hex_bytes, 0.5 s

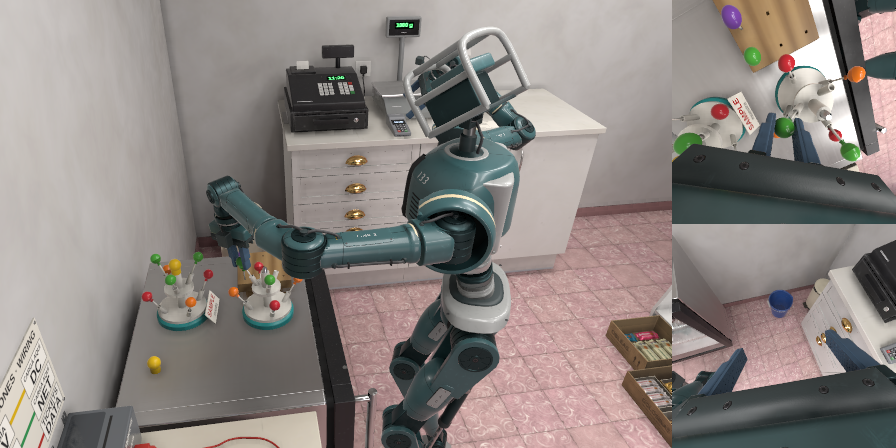R 253 594 1741, -63 75 22, 1 -27 96, 110. L -233 788 1085, 11 99 2, 86 -9 -49, 24. Base. Camera 943, 0 53 85, 100 -1 0

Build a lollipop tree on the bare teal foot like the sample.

8008008008008008000008008027F88008008009F0800800800
